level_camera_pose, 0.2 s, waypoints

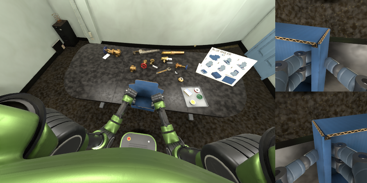R 167 849 326, -21 96 18, -96 -24 17, 3, tips 0 -10 144, 12 10 147, -12 10 146. L -57 849 373, 27 96 8, -94 24 24, 8, tips 0 13 146, 12 -12 147, -12 -12 147. Base. Camera 1644, 0 87 50, 100 0 0
R542712332479596518404476517003t500500500i500500500m500500500 L486712343527596508406524524008t500500500i500500500m500500500 B500500500

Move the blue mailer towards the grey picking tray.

R542709332479596519404476517000t500527483i500475487m500478489 L486709343527596508406524524000t500489494i500508497m500508497
